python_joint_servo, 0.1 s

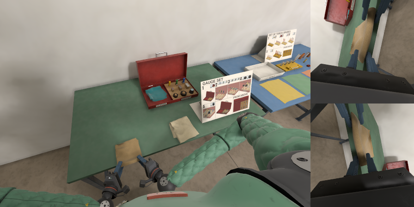R joints 41 39 -117 126 -51 -71 18, 397 5 18, 80 50 -34, 37 4 93, 24. L joints 44 48 -124 129 -56 -79 27, 390 115 19, 87 -35 -34, -37 -3 -93, 24. Torso joints 888. Base. Head -14 49. Camera 135 -18 795, 64 -16 -75, -25 -97 0
right.servo_j([0.719, 0.685, -2.042, 2.197, -0.895, -1.240, 0.312])
right.gripper.move(0.024)
left.servo_j([0.774, 0.843, -2.168, 2.248, -0.974, -1.373, 0.480])
left.gripper.move(0.024)
torso.move(0.888)
base.move(0.000, 0.000, 0.000)
head.move(-0.249, 0.849)

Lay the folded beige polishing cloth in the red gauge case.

right.servo_j([0.720, 0.684, -2.041, 2.196, -0.892, -1.239, 0.311])
right.gripper.move(0.019)
left.gripper.move(0.018)
